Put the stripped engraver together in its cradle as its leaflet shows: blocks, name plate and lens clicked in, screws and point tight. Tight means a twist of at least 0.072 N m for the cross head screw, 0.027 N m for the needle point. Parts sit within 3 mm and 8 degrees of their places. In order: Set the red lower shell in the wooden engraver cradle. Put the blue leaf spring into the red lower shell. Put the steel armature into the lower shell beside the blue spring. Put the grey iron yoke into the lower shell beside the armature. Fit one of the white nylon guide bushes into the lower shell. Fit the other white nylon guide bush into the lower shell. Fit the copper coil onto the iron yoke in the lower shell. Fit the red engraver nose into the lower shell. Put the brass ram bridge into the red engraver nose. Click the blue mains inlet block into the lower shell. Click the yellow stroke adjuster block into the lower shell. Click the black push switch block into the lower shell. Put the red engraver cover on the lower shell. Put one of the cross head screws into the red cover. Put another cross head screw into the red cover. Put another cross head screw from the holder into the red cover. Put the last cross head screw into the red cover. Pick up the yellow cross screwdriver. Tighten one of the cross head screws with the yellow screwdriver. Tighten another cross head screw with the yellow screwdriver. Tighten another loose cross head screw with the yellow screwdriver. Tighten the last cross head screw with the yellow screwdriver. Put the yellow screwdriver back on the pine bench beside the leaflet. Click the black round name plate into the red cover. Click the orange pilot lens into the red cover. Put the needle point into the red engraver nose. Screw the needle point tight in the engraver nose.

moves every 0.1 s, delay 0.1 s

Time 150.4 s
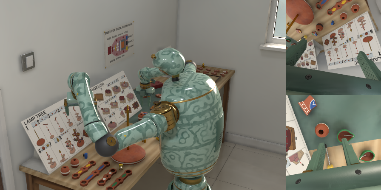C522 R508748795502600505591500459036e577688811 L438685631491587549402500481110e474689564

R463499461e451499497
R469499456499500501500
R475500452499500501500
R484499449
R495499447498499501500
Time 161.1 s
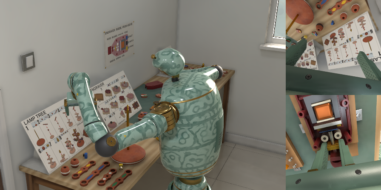C522 R567765840500600500590500456024e618690794 L438685631491587549402500481110e474689564

hold
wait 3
R500500500500500500505
hold
hold
R501497499
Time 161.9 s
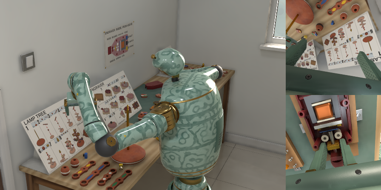C522 R567765840500600500590500456029e618689794 L438685631491587549402500481110e474689564

R501493499
R500488500
R500484500
R500482500
R500481500
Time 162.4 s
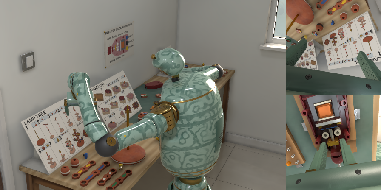C522 R567759840500600500590500456029e619688793 L438685631491587549402500481110e474689564

R500487499
hold
hold
hold
Le502497498
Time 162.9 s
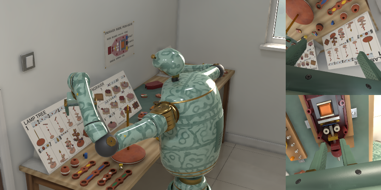C522 R567755840500600500590500456029e620687793 L438685631491587549402500481110e474689564

Le506489494
Le509485491
Le511483490
Le510486491
Le509485493
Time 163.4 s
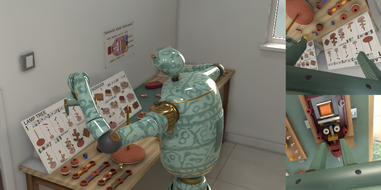C522 R567755840500600500590500456029e620687793 L438685631491587549402500481110e478682560

Le508486494
Le507486494
Re500501500 L501499499500500500500e507488496
Re500499500 Le507488496
Le508488497
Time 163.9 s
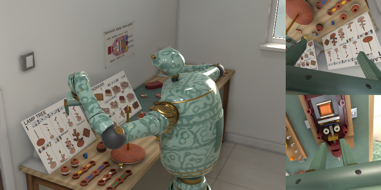C522 R566755840500600500590500456029e620687793 L438684631491587549402500481110e482677558

R501500500 Le507488498
Le506490498
L500500499e507489498
hold
hold
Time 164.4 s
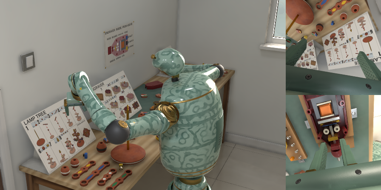C522 R567755840500600500590500456029e620687793 L438685631491586550402500481110e486670556

L500500500499500500500
hold
hold
R494486495500500501500 L499512510499495498460
R486472489501500501500 L498526521497490495460
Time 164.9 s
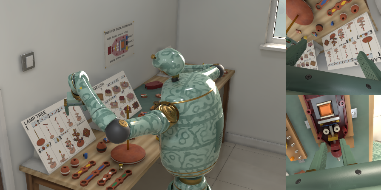C522 R566752839499600500590501456029e620687793 L438686632491587548402501478110e485669557

R478466484502499501500e499494501 L496536529495484491460
R471465480502499501500e495495504 L495540533494479489460
R467466477502499502500e491494507 L496541535492475488465
R466468474502499502500e488494509 L496542535491472488500
R465469473503498502500 L496541534491470489500
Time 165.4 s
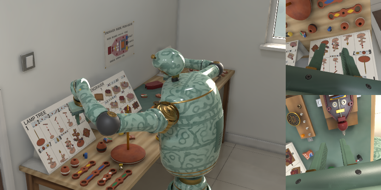C522 R552736829497600504590505457029e618684794 L435705648493594535417514446035e476666566

R464470473503498502500 L495541533491469490500
R463471473503498502500 L495540533490468491500
R463471474503498502500 L495541534490468492500e477490553
R464470474503498502500 L496541534490469494500e480493558
R465470473503499502500 L496541533491471496500
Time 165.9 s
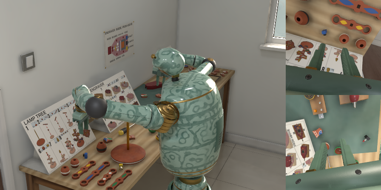C522 R533719816493599511591510461029e608681801 L433728666498599514464512407035e462660591

R464470473503499502500 L496540531492475498500
R464470473503498502500 L496538528493480499500
R464470473503498502500 L497533523496486499500
R464470473504498502500e443497510 L498527518498492500500
R463469473504498502500e448483504 L499516509e498508513
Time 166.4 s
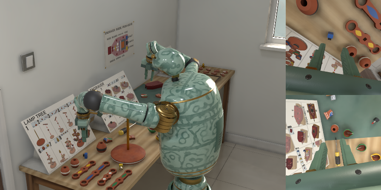C522 R514703802489598517592516464029e583683810 L430748681500600500501500400035e455665618

R465468473503499502500e454471499 Le499503503
R468470475503499501500e461467494 L501500500e500500499
R470473477502499501500e468466491
R475478480e474471490
R481483485501500501500e482477491
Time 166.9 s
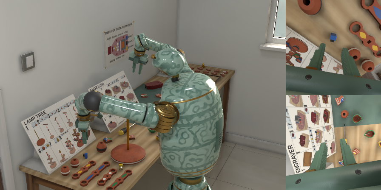C522 R494687788487597522592520467029e557666808 L430750683500600500502500400035e454667622

R489490492e490486494
R497496497
hold
hold
L500513500500501500495
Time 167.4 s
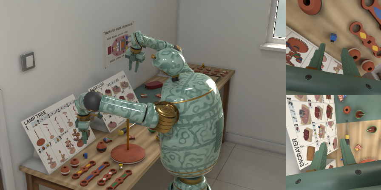C522 R491685786487596523592520467029e555662806 L430750683500600500502500400035e454667622

L499526500500502500500
L499531500500503500500
L500528500
L501523500500501500500
L501517500
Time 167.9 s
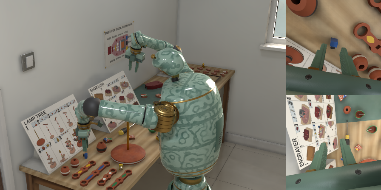C522 R491685786487596523592521467029e555662806 L430765683500600500499500400030e453676624

L500513499
L500512499
L500511500
L501510500
L501506500
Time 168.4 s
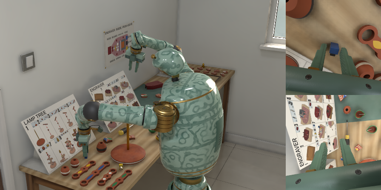C522 R491685786487596523592521467029e555662806 L429771683500600500499500400030e452680625

hold
hold
hold
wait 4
L501499499500500500493
hold
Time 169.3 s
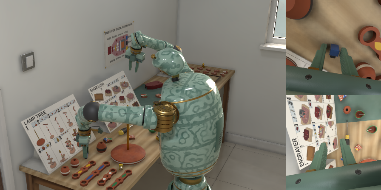C522 R491685786487596523592521467029e555662806 L430772683500600500499500400027e452681625

L500499500500500500493
hold
L500499500500500500493
hold
L501494500500500500493
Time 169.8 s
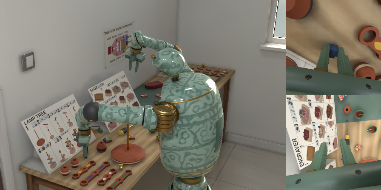C522 R491685786487596523592521467029e555662806 L430772683500600500499500400017e452681625

L501485500
L500473499
L500462499
L502455501500505501500
L505450503501514503500
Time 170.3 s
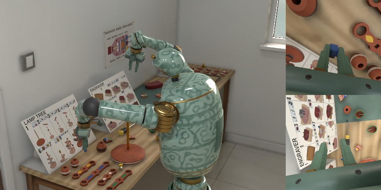C522 R491685786487596523592521467029e555662806 L430756683499600500496500400017e453671622

L508449504501522504500
L512450505500528505500
L514454507500532506500
L516458508499533507500
L517461508498532508500
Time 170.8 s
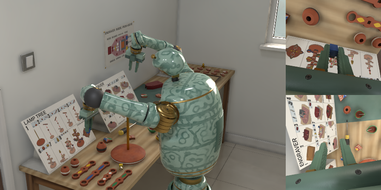C522 R491685786487596523592521467029e555662806 L436733686490599504452499412017e456661617

L516463508498531508500
L516463508497531507500
L517463508496532508500
L518462509495532509500
L518459509494531509500
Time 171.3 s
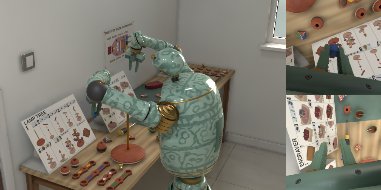C522 R491685786487596523592521467029e555662806 L446710690476597509410481461017e461650615

L518458509494528508500
L518459509495525507500
L517463508496519506500
L515468506497512504500
L511478504498506502500
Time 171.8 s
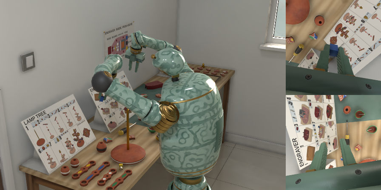C522 R492685786487596523592521467029e555662806 L455690695468594512405468502017e466640617

L505490502
hold
hold
hold
B500499499
